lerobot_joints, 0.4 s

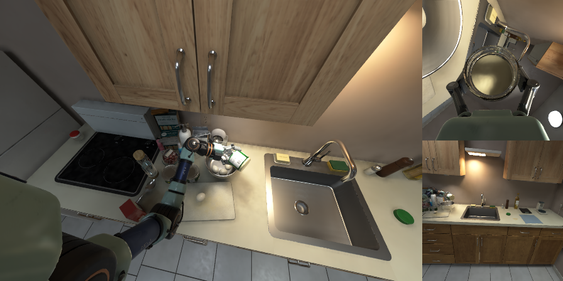R joints -85 15 89 -64 -83 141, 247 465 209, 91 15 -39, 31 39 87, 83. Torso joints 540. Base. Camera 188 74 825, -10 60 -79, 99 16 0
{"j1.pos": -85.2, "j2.pos": 15.2, "j3.pos": 89.3, "j4.pos": -63.9, "j5.pos": -83.0, "j6.pos": 141.1, "grip.pos": 86, "t1.pos": 539.9, "forward.pos": 0.0, "left.pos": 0.0, "turn_left.pos": 0.0}

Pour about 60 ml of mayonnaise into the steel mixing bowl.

{"j1.pos": -88.7, "j2.pos": 17.7, "j3.pos": 77.0, "j4.pos": -79.5, "j5.pos": -83.8, "j6.pos": 141.7, "grip.pos": 60, "t1.pos": 540.1, "forward.pos": 0.0, "left.pos": 0.0, "turn_left.pos": 0.0}
